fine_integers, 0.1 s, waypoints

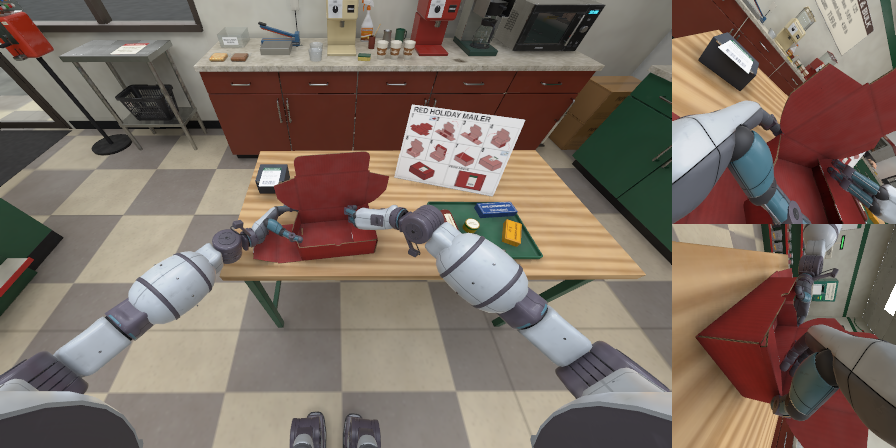R 674 -98 92, 82 6 -57, -5 100 2, 47, tips 21 24 153, 29 91 154, 6 91 154. L 654 123 66, 6 -98 -19, -99 -9 14, 119, tips 24 32 141, 30 -107 156, 5 -148 142. Base. Head 0 52. Camera 133 0 716, 62 0 -79, 0 -100 0
67391,-9794,9228,-448,21799,574,4684,2129,2413,15312,2943,9140,15423,552,9132,15409,65450,12319,6646,14689,-11924,10579,11900,2392,3209,14106,3004,-10716,15553,525,-14817,14227,0,0,0,15,9079

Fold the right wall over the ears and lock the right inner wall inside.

67433,-9801,8025,-836,21894,295,4614,2149,2435,15312,2990,9103,15416,589,9188,15449,65328,12016,5905,14409,-12333,10890,11900,500,2868,13972,2990,-10022,15576,531,-14733,14297,7,-22,-1,52,9064
